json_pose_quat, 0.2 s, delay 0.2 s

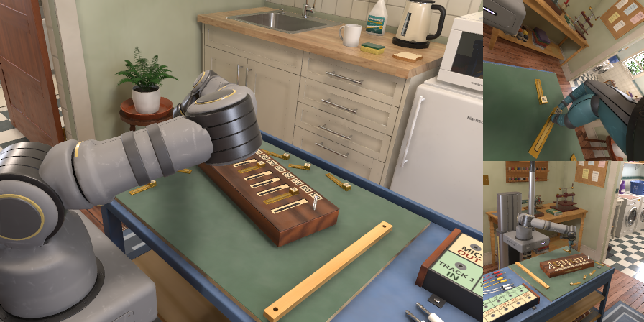R 406 209 64, 3 5 -100, -58 82 2, 5, tips 13 26 105, 13 50 106, 6 37 54. Base. Camera -59 -483 540, 63 60 -49, 71 -70 5
{"arm": {"position": [0.406, 0.209, 0.064], "rotation": [0.020, -0.303, 0.953, 0.017], "gripper": 0.005, "thumb": [0.013, 0.026, 0.105], "index": [0.013, 0.050, 0.106], "middle": [0.006, 0.037, 0.054]}, "base": [0.000, 0.000, 0.000]}

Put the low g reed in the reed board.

{"arm": {"position": [0.458, 0.152, 0.083], "rotation": [0.049, 0.067, 0.996, 0.017], "gripper": 0.000, "thumb": [0.014, 0.034, 0.103], "index": [0.015, 0.041, 0.103]}}
